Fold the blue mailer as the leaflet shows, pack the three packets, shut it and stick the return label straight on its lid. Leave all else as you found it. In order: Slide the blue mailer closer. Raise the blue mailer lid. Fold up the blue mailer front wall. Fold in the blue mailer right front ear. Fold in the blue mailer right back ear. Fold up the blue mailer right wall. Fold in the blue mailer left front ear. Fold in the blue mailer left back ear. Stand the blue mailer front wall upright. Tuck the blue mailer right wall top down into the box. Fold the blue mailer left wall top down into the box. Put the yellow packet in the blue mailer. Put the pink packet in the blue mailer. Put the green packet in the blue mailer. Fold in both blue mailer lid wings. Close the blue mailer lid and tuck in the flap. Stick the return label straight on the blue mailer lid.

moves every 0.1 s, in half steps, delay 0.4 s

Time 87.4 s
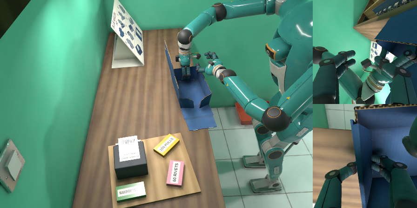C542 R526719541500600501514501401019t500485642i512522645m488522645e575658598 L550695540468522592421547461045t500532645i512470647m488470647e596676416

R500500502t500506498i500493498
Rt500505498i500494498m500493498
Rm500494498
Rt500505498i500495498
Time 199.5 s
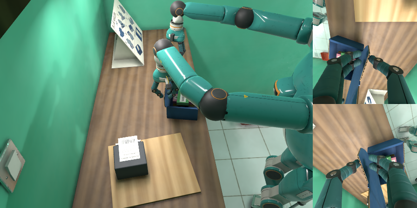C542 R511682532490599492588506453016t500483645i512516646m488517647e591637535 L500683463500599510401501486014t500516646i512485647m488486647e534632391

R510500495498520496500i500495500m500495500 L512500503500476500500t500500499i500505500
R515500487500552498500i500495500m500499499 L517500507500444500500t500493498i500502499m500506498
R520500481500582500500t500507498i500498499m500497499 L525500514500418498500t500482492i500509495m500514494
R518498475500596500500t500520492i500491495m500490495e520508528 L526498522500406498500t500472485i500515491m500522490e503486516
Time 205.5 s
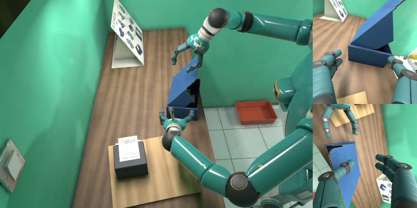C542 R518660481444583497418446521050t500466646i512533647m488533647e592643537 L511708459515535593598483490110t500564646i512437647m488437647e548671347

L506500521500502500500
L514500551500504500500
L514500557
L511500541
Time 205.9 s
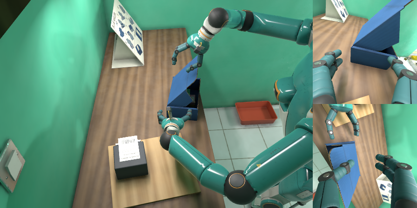C542 R518660481444583497418446521050t500466646i512533647m488533647e592642538 L510708460515534593598483490110t500564646i512437647m488437647e548673349

R519514493500502500500 L508500525
R547534486 L508498521
R557544486500502498500 L507498515
R547542492500502494500 L503500508
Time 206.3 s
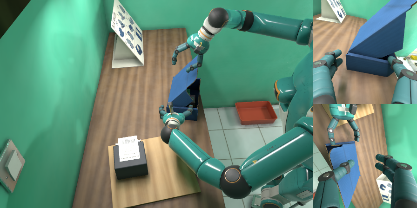C542 R518660481444583497418446521050t500466646i512533647m488533647e592642538 L512708469517534592598483489110t500564646i512437647m488437647e546674355

R531540494499500490500 Lt500499500
R518542495499498490500t500497500
R508548499497498488500t500495500
R500550500497498486500t500493501 Lt500498500
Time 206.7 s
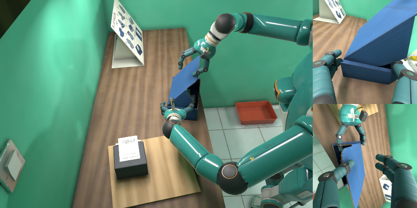C542 R526665479445583497418446522049t500467646i512533647m488533647e594646540 L514708473517535592598483489110t500564646i512437647m488437647e545674357

R494550502497498486500t500491501 Lm500501500
R488552503499498486500t500491502 L498494500
R488544503499498490500t500491502 L496496496500510498500
R492530501499498492500t500491502 L493496489500524498500t500499500m500503500
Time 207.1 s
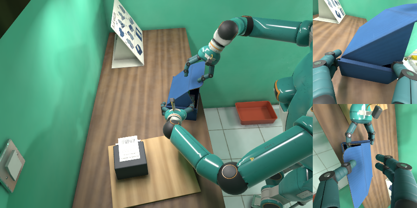C542 R531674478450587496415452522045t500471644i512533647m488533647e595651541 L514709473516535592598485488110t500564646i512437647m488437647e545675358

R488526503499500492500t500493501 L493500483498534498500
R482534505499500490500 L493502481498536498500e480488551
R478544504497498486500t500498500 L495502486498528498500
R474548504495496482500t500502500 Lm500504501
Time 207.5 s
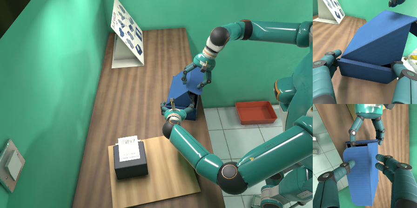C542 R529683478459591494410461521050t500466645i512533647m488533647e595655539 L514708473519534592598485485110t500564646i512437647m488436646e545675359

R478542504497498488500t500505500 L502502498t500501500
R490534501t500507500
R500524500502500506500t500508500 Lm500505501
R504518500503502512500t500508500 Lm500506501
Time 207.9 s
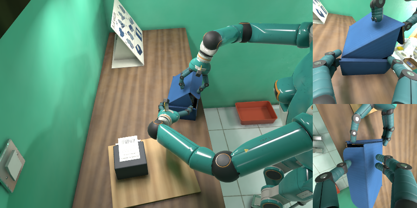C542 R526690479468594492407470521058t500458646i512533647m488533647e593657537 L513708470540534585592484463109t500563646i512437647m488436646e542674368

R506516500503502516500t500506499i500495499m500494499
R506516500503502516500t500504499 Lm500507501
R506514500503502512500
R502508500502502506500m500492499 Lm500507502
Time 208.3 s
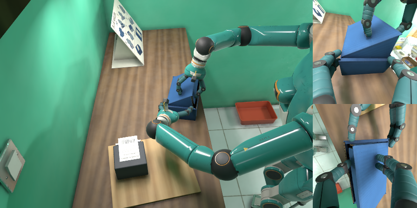C542 R525697479472596491405475520056t500461646i512533647m488533647e593660535 L513708469541534584591484462111t500564645i512437647m488435646e541673368

hold
Lm500507502
Ri500499500m500493499
R500502500498502494500t500502500m500497500
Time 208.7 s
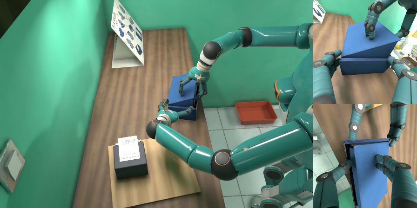C542 R526699479462592493409464521053t500462646i512530646m488534647e596663538 L513708469541534584591484462110t500564645i512437647m488436646e541673368

R498502498497502486500t500499500i500501500m500501500 Lm500508502
R498502498494500473500t500499500i500501500m500501500
R500506500493498463500t500499500i500502500m500501500
R502512500491496459500i500501500e474480468 Lm500509501
R502512500491496461500t500501500
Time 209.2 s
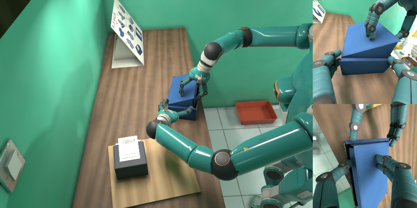C542 R526699479463593494409465521054t500462646i512530646m488534647e596663538 L513708469541534584591484462110t500564645i512437647m488436646e541673368

R504514500492496469500t500502500
R504516500496496480500
R502514500497498488500
R502512500497498492500 Lm500505501
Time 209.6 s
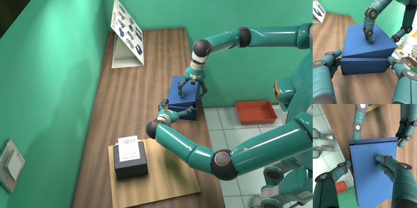C542 R527700479489599488403491521058t500460646i512532646m488537647e590659531 L513708469541534585591484462110t500564645i512437647m488438647e541673368

R493490511494482502500t500509500i500491501m500490500 L492502471500492500500m500504501
R480452528487458517500t500512500m500488500 L476500426500476500500t500499500m500505501
R471428560482442529500t500512500i500495500m500488500 L466478417497474514500t500491500i500508500m500500499
R471432590480436530500t500506500i500496500m500495500 L470444447493486534500t500488500i500511500m500497499
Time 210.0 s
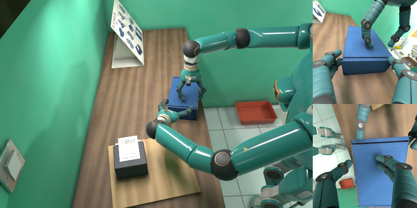C542 R528702479502599486402504519057t500461646i512533646m488538647e589659528 L513708469541534584591484462109t500564645i512437647m488440647e542673368

R473450616480434530500t500501500m500499500 L484420469490496547500t500489500i500511500e503424440
R476464628480434530500t500507498i500492499m500495499 L503410462488498551500t500492500i500511500e512410427
R480476621482436531500t500501500i500499500m500499500 L528414448488498551500t500495500i500504500e529408414
R486486603482436531500t500508498i500495499m500494499 L551428442488498549500t500495500i500504500e547410409
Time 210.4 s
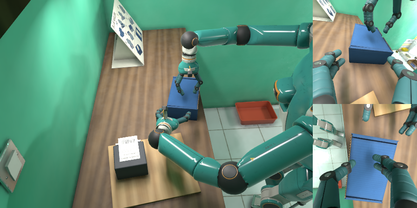C542 R524694485496597477401494492038t500471646i512525647m488527647e591656533 L508706457529537589596488474104t500562646i512439647m488444647e545672355

R490490573486450525500t500499500i500502500m500499500 L563442443488498549500t500503501i500502500m500505501e559408416
R495496534 L568458449488498551500t500493500i500510499m500513501e564406431
R497502508500494502500t500497501m500501500 L555476464491500539500t500501500i500502500m500507500
R500502500 L529488486497502518500t500499499m500510499
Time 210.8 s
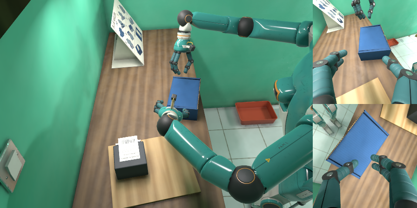C542 R518685511490591459419468450028t500477645i512521646m488523646e596652543 L508689449509551585595521477087t500550646i512452647m488440647e548654339

Lt500501499m500503499
Lt500499500m500504500
Lt500492500i500507499m500506500
Lt500499500i500499500m500502500
